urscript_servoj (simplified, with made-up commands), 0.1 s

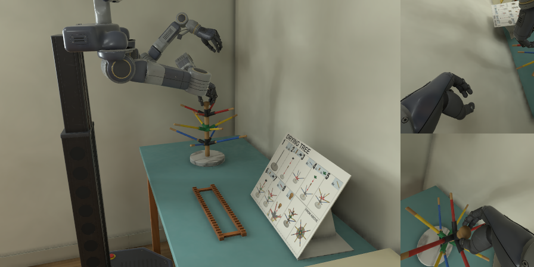R joints -15 76 -79 76 39 -85 73, 464 190 304, -1 0 -100, 97 25 0, 25, tips 14 27 125, 24 67 125, 6 67 125, -10 41 57, -22 42 51. L joints 66 78 -39 80 86 -81 -61, 565 410 534, 56 16 -82, -53 82 -20, 18, tips 15 -30 124, 24 -64 126, 6 -64 125, -10 -40 66, -21 -39 60. Torso joints 689. Base. Camera 158 -1484 718, 15 94 -32, 99 -17 -3
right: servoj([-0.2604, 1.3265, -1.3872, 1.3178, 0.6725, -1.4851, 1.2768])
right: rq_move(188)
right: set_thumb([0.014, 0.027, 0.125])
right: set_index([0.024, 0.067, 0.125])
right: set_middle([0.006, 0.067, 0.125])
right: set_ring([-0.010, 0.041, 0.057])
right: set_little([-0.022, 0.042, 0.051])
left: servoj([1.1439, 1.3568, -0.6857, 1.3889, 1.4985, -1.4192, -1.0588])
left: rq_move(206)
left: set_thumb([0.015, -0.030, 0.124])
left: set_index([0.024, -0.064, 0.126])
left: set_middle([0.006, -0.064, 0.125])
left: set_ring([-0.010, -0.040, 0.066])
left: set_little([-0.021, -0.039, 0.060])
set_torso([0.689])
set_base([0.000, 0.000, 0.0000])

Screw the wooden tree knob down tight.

right: servoj([-0.4248, 1.3418, -1.3528, 1.1429, 0.6184, -1.7154, 1.5991])
right: rq_move(228)
right: set_thumb([0.017, 0.042, 0.121])
right: set_index([0.023, 0.059, 0.124])
right: set_middle([0.006, 0.062, 0.124])
right: set_ring([-0.010, 0.043, 0.056])
right: set_little([-0.021, 0.041, 0.051])
left: servoj([1.1429, 1.3573, -0.6859, 1.3877, 1.4984, -1.4189, -1.0591])
left: rq_move(205)
left: set_index([0.024, -0.065, 0.126])
left: set_ring([-0.010, -0.040, 0.065])
set_base([0.000, 0.000, 0.0002])
